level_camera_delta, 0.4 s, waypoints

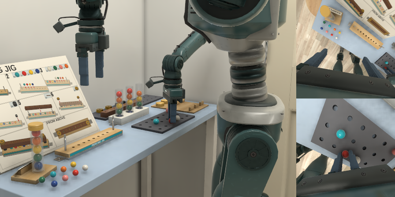R 91 403 1397, 0 100 -1, -20 1 98, 20. L -150 181 1029, 0 100 0, 20 0 98, 110. Base. Camera 431, 0 23 97, 100 0 0

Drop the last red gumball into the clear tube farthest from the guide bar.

R491454513500500500497 B500500500
